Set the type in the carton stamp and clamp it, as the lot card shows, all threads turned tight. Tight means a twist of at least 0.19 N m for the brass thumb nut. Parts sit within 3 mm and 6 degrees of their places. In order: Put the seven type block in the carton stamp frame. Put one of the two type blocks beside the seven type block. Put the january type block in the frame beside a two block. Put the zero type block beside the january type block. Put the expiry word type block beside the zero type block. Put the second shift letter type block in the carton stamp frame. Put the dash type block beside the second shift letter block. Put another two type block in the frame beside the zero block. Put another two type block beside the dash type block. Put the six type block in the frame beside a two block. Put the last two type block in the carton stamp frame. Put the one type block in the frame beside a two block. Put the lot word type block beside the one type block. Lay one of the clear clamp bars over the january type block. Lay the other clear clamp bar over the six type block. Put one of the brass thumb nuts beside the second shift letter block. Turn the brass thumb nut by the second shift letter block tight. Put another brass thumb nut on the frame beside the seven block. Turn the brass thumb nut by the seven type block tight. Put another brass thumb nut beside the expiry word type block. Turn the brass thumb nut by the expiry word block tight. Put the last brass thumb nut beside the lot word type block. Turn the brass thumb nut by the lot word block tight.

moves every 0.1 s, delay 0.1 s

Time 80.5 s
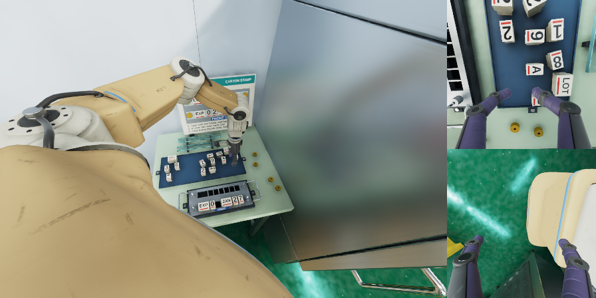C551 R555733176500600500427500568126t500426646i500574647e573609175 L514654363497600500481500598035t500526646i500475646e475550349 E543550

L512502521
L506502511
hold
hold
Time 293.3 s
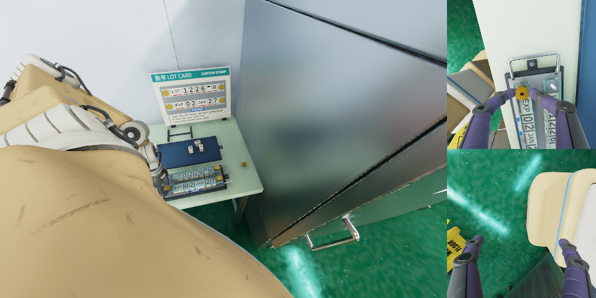C551 R556732176500600500427500568126t500426646i500574647e576608175 L441652321500600500500500600020t500520646i500483647e403543333 E543550

L501499499500558500500
L501498499500558500500
L501498499500558500500
L501498498500559500500
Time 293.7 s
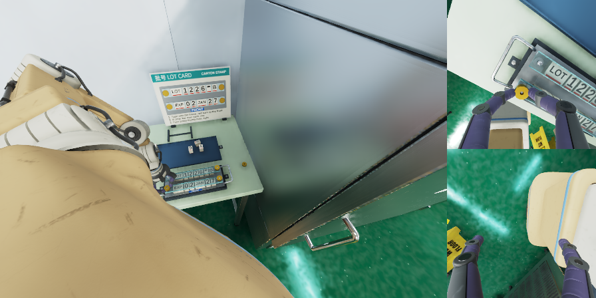C551 R556732176500600500427500568126t500426646i500574647e576608175 L441652321500600500577500564020t500519645i500483647e403543333 E543550

L501498498500559500500
L501499498500558500500
L502499498500558500500
L502498498500559499500t500492498i500512496
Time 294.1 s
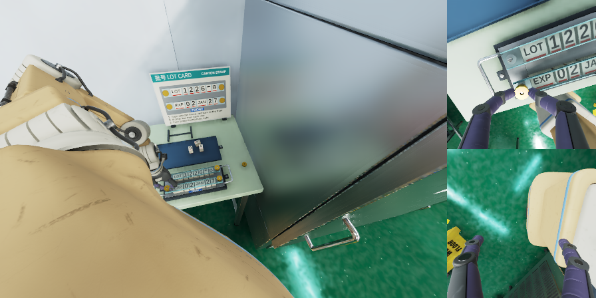C551 R556732176500600500427500568126t500426646i500574647e576608175 L441653321499600500596501471020t500519645i500483647e403544333 E543550

L501498498500560499500t500498500i500504499
L501498498500552500500t500502500i500499500
L501499498500510500500t500504500i500498500
L500499499500465500500t500505500i500497500
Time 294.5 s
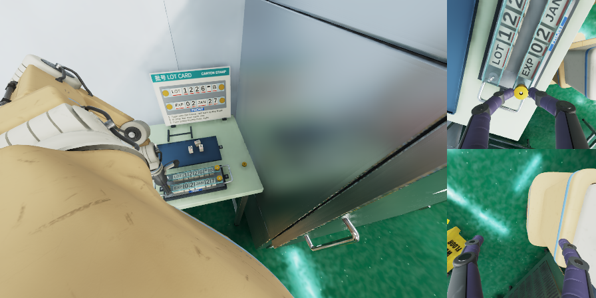C551 R556732176500600500427500568126t500426646i500574647e576608175 L442652321500600500564500423024t500520645i500479648e403544333 E543550

L499499499500446500500t500502500i500499499
L500499499500441500500i500499499
L500498499500440500500i500498499
L500498499500442500500t500501500i500498500
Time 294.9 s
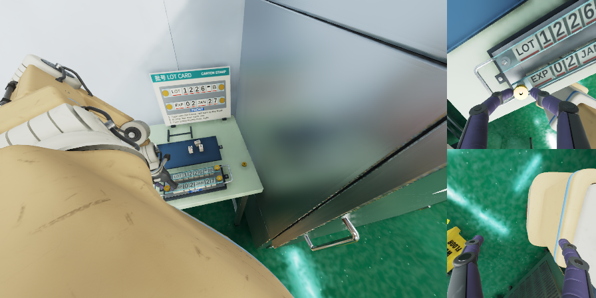C551 R556732176500600500427500568126t500426646i500574647e576608175 L442653321500600500600500498028t500523646i500478647e403543333 E543550

L500499499500442500500
L500499499500441500500
L500498499500442500500
L501498499500440500500
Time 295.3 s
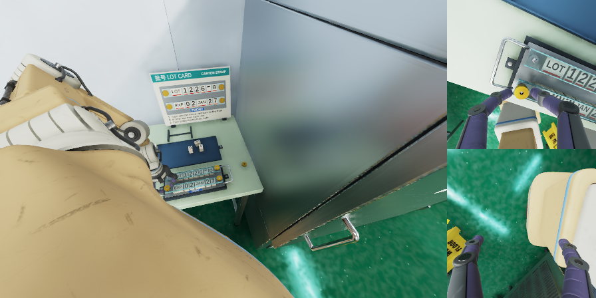C551 R556732176500600500427500568126t500426646i500574647e576608175 L441653321500600500573500568030t500524646i500477647e403543333 E543550

L501499499500441500500
L500499498500441501500
L500499499500442501500
L500498499500441500500
